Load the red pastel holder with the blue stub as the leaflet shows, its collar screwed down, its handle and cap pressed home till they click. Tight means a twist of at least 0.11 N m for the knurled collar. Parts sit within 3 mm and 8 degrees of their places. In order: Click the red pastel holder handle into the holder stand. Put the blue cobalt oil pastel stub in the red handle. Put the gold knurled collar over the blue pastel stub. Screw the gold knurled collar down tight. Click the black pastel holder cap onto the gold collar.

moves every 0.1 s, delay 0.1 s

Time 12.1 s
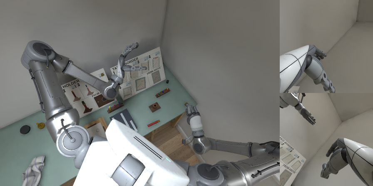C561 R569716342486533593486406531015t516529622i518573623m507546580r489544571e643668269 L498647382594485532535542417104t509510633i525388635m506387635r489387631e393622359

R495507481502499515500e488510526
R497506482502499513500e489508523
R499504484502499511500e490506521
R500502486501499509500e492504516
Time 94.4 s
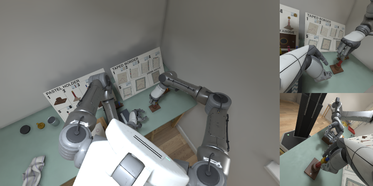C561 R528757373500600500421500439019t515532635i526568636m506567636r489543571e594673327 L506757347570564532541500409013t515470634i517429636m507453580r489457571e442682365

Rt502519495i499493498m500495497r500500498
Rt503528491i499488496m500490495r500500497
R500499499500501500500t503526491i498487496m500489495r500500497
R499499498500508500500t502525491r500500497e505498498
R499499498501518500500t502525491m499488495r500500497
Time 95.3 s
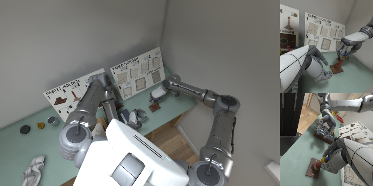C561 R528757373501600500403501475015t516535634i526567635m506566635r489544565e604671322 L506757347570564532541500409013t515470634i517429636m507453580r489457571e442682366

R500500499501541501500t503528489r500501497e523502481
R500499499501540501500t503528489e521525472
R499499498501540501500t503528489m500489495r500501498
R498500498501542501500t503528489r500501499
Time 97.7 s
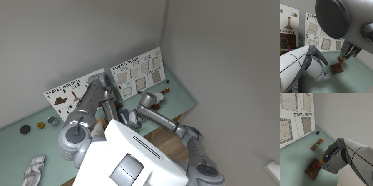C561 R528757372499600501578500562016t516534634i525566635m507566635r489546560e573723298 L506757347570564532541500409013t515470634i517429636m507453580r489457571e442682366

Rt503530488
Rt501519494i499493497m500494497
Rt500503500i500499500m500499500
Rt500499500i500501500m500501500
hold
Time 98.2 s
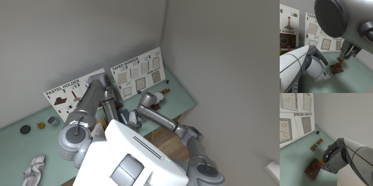C561 R528757372500600500578500562018t515532635i526566635m506566635r489546560e572723298 L506757347570564532541500409013t515470634i517429636m507453580r489457571e442682366

Rt500500499i499501500m500501500
Ri500502500m500502500
R501500499500497500500t500498499i500504500m500504500
R501500499500489500500t499495499i500507500m500507500r500498504
R501499499500479500500r500499506
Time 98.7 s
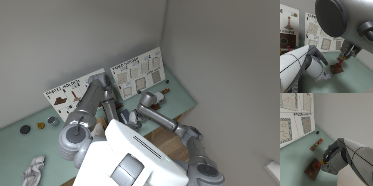C561 R528757373500600500578500563022t515530634i526568635m506568635r489546560e573723298 L506757347570564532541500409013t515470634i517429636m507453580r489457571e442682366

R500499499500468500500t500497500m501504500r500499506
R500499499500458500500t500500501r500499506e550482496
R501499499500451501500r500499505
R501499499500449501500t500502500r500499504e557468497
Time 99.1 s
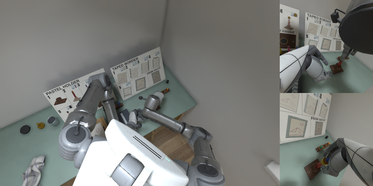C561 R528757373501600500545500589032t514526634i525574635m507574635r489544567e586719297 L506757347570564532541500409013t515470634i517429636m507453580r489457571e442682366

R500499498500451502500m500500501 L500499499
R500498499500457502500
R500498499500467502500
R501498499500478501500e519478504
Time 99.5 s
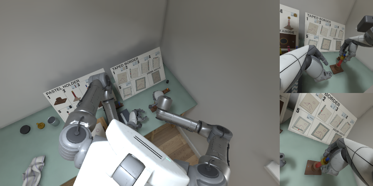C561 R528757373501600500486501599031t515527634i525574635m507575635r489544571e606706297 L506757347570564532541500409013t515470634i517429636m507453580r489457571e442682366

R500499499500489501500
hold
R500500499500500501500
R500499499
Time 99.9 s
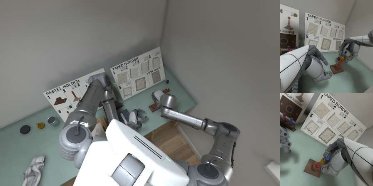C561 R528757373501600500460500592031t515528634i525574635m507574636r489543571e610701298 L506757347570564532541500409013t515470634i517429636m507453580r489457571e442682366

Rt500502500i500499500m500496499
Rt501504500i500496500m500494499
hold
Rt501504500i500496500m500496500
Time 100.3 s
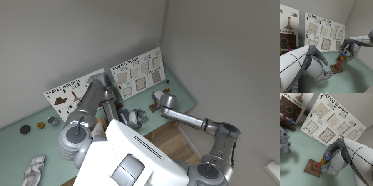C561 R528757373500600500460500592027t515529634i525573635m507571635r489543571e610701298 L506757347570564532541500409013t515470634i517429636m507453580r489457571e442682366

Rt500499500i500496500m500496500
Ri500496500m500496500
Ri500496500m500496500
Ri500496500m500496500
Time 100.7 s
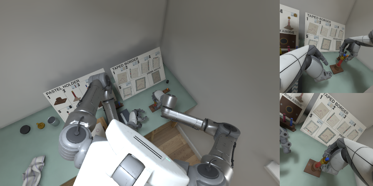C561 R528757373500600500460500592021t515530634i525569635m507567635r489543571e610701298 L506757347570564532541500409013t515470634i517429636m507453580r489457571e442682366

Rt500503500i500499500m500499500
Rt501513497i499496498m500496498r500500498
Rt502520494i499492497m499493496r500500497
Rt502520494i499491497m499491496r500500497
R499499499500503500500t502520494i498489497m499491496r500500497
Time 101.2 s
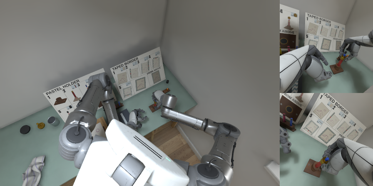C561 R528757373500600500460500592017t516532634i525567635m507564635r489544569e610701298 L506757347570564532541500409013t515470634i517429636m507453580r489457571e442682366

R499499499500512500500t501520494r500500497
R499499499500520500500t502522493i498487496m500491496r500500497
R499499499500526500500t502525491i498487495m500490495r500501497e480520498
R499499499500528500500t502527490i498486495m500489495r500501497
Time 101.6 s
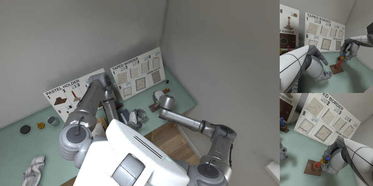C561 R528757373499600500474500597015t516532634i526566635m506562634r489544566e608705296 L506757347570564532541500409013t515470634i517429636m507453580r489457571e442682366

R499499499500529499500t502527490r500501497
R499499499500529499500t502527490r500501497
R499499499500529499500t502527490i496488496
R500499499500528499500t502527490i496489496m499487494r500501499e469515504
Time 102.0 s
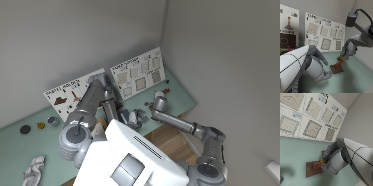C561 R528757373499600500513500599015t516532634i527564635m507564635r489545562e598713296 L506757347570564532541500409013t515470634i517429636m507453580r489457571e442682366

R500500499500529499500t502527490r500501499
R501500499500529499500t502527490m499486493
R501499499500528499500t502527490e467511506
R501500499500527499500t502527490m499485493
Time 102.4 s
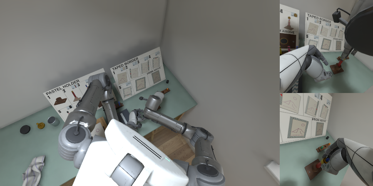C561 R528757373499600500554500584016t516532634i526564635m507565635r489546560e585720296 L506757347570564532541500409013t515470634i517429636m507453580r489457571e442682365

R501500499500525499500t502527490
R501500498499520499500t502527490i498490496
R501499497499511499500t502527490i498491497
R502499497t502527490
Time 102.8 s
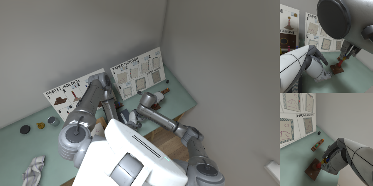C561 R528757373500600500577500563015t516533634i526562634m506565635r489546560e573723298 L506757347570564532542500409013t515470634i517429636m507453580r489457571e442682366

R502499497500501500500t502527490
Rt501527490
Rt501516495i498494498m500490496
Rt500503499i500499499m500498499
Rt500499500i500500499m500501500
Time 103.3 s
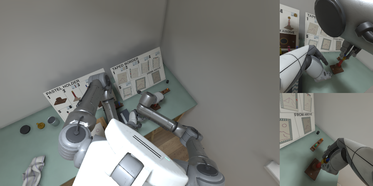C561 R528757373500600500578500562016t516532634i526564635m507566636r489546560e572723298 L506757347570564532541500409013t515470634i517429636m507453580r489457571e442682366

Ri500500499
R501499499t500499500m500501500
R501499499500499500500i499500500m500501500
R500499499500496500500t499497500i500503501m500504500
R500499499500489500500t499495500i500509501m500507500r500498504e515495501
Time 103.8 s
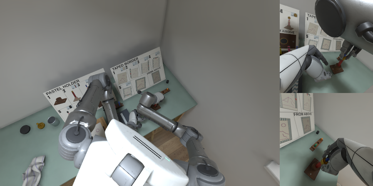C561 R528757372500600500579500562020t515530634i527565634m507567636r489546560e572723298 L506757347570564532541500409013t515470634i517429636m507453580r489457571e442682366

R500499499500479500500i499510501r500499506
R501499500501466500500t500499500i499506500r500500507
R501500500501456501500r500499506e553481495
R501499499500449501500i500499500r500499505
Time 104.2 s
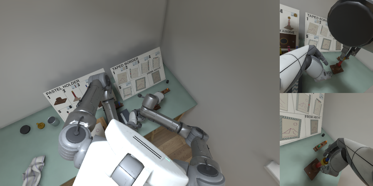C561 R528757373501600500558500581033t514525634i526575636m507574636r489545566e581721297 L506757347570564532541500409013t515470634i517429636m507453580r489457571e442682366

R500498499500446501500t500501500r500498504e558466498
R500499498500445501500
R500498499500445502500
R499498499499445502500e539445515
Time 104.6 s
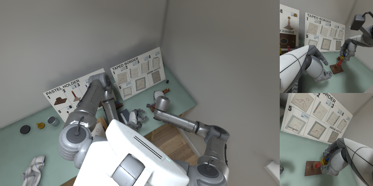C561 R528757373502600500488500599031t515527634i526574636m507574636r489543571e604708297 L506757347570564532541500409013t515470634i517429636m507453580r489457571e442682366

R499498499499446502500
R500498499500449502500
R500497499500453502500
R501497500499457502500
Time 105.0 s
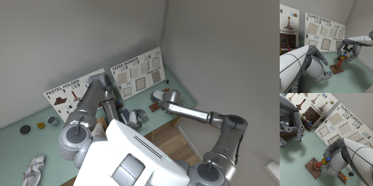C561 R528758372502600500423501564031t515527634i526574636m507574636r489543571e615685306 L506757347570564532541500409013t515470634i517429636m507453580r489457571e442682365

R502496502499462501500e479444540
R500496502500467501500e481482522
R497497498499472501500e485510509
R498497497499480501500
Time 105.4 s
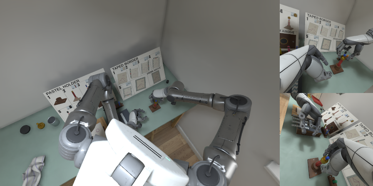C561 R529757373501600501401500514031t515527634i526574636m507574636r489543571e610664320 L506757347570564532541500409013t515470634i517429636m507453580r489457571e442682366

R499498498499490500500
hold
hold
hold
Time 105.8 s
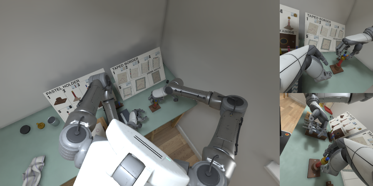C561 R528757373500600500400500496031t515527634i526574636m507574636r489543571e608667321 L506757347570564532541500409013t515470634i517429636m507453580r489457571e442682366

hold
Rt500503500i500496500m500496500
Rt501505500i500494500m500494500
Ri500494500
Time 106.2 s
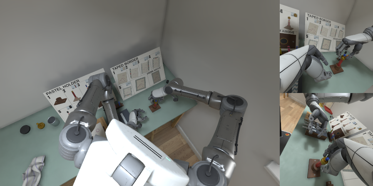C561 R528757373500600500400500496028t515528634i526572636m507572636r489543571e607667321 L506757347570564532541500409013t515470634i517429636m507453580r489457571e442682365

Rt501504500i500494500m500494500
Rt501503501i500498500m500494500
Rt500499500
Rt500505499i499495499m500498499
Rt501515495i499490497m500494496r500501497
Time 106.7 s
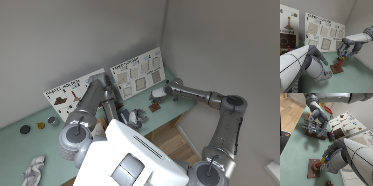C561 R528757373500600500400500496019t515532635i526568636m507566636r489543571e607667321 L506757347570564532541500409013t515470634i517429636m507453580r489457571e442682366

Rt502521493i498488496m500491495r500500497
R500499499t502520493r500500497
R500499499500503500500t502520494i498488496m499490496r500500497
R500499499500511500500t502520494i498487496r500500497
R501499499500521500500t502521493r500500497
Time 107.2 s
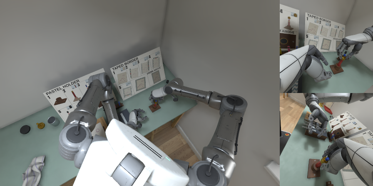C561 R528757373500600500400500496016t516534634i526567636m507565635r489543568e608667321 L506757347570564532541500409013t515470634i517429636m507453580r489457571e442682366

R501499499500529500500t502523492i497486495m500490495r500501497e514500489
R500499498500535500500t502525491i496484494m500489495r500501497e517525477
R499500497501540500500t503527489i496482493r500501497
R498500496501544500500t503527490r500501497
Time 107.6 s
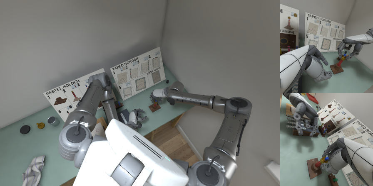C561 R528757373501600499406501533014t516534634i527567636m506563634r489544564e613669316 L506757347570564532541500409013t515470634i517429636m507453580r489457571e442682366

R499499497501546500500t503528489i496483494m500491496
R499499498501547501500t503527489r500501498
R499500499502545500500t503528489i495484494r500502499
R498500498501540500500t503527489m499489495
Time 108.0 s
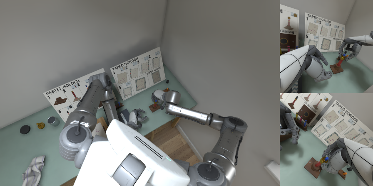C561 R529757373500600499443501582015t516534634i528566636m507564635r489545561e614693301 L506757347570564532541500409013t515470634i517429636m507453580r489457571e442682366

R499500499501534499500t503527489r500501500
R499500500500530499500t503527489m499487494
R501500501500528499500t503527490i496486495
R502500500500527499500t503528489i496488495e475517502
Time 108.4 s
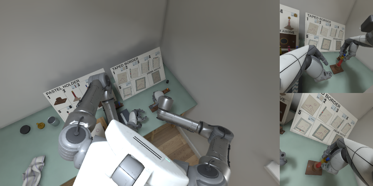C561 R528757372499600500483500599015t516534634i527564635m506566635r489547560e604709296 L506756347570564532541500409013t515470634i517429636m507453580r489457571e442682365

R502499500500527499500t503528489
R501499500500527499500t503528489
R500500500500527499500t503528489i496486495
R500500499500527499500t504529489m500488495
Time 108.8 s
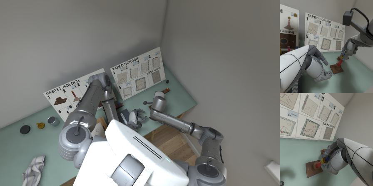C561 R528757372499600500525501597015t516533634i527564635m506564635r489547560e594716296 L506757347570564532541500409013t515470634i517429636m507453580r489457571e442682366

R501499499500527499500t504529489e470511506
R501499499500527499500t504529489
R501500499500525499500t504529489i497488495
R501500499500522499500t504529489m499486494e477501508
